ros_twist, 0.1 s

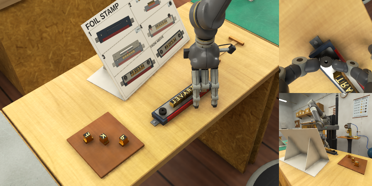R 470 278 31, 0 0 -100, -81 58 0, 21, tips 0 -22 157, 30 95 176, 0 22 159, -30 95 176. Camera -109 920 882, 58 -38 -72, -60 -79 -7

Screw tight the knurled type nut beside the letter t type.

twist: {linear: {x: 0.001, y: 0.000, z: 0.000}, angular: {x: 0.00, y: -0.01, z: 1.77}}
gripper: {position: 0.026}
thumb: {thumb_x: 0.000, thumb_y: 0.000, thumb_z: 0.000}
index: {index_x: 0.000, index_y: 0.000, index_z: 0.000}
middle: {middle_x: 0.000, middle_y: 0.000, middle_z: 0.000}
ring: {ring_x: 0.000, ring_y: 0.000, ring_z: 0.000}
